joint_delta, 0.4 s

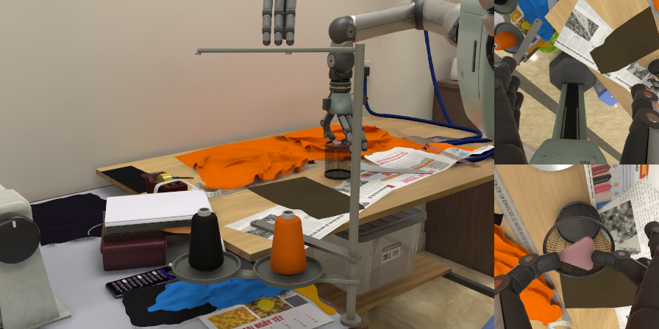R joints 121 80 -127 122 -82 1 -1, 391 -419 101, 1 0 -100, -67 75 -1, 32, tips 0 -27 129, 23 81 143, 0 23 131, -23 81 143. L joints 150 -2 -127 78 -70 66 -109, 512 2 434, 0 0 -100, 0 -100 0, 126, tips 0 76 145, 23 -74 147, 0 -74 147, -23 -74 147. Torso joints 668. Camera 391 1270 526, 15 -95 -28, -99 -15 -2

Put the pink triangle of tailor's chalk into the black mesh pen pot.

R495499499498506496498502t500499500i500499500m500500501r500500501
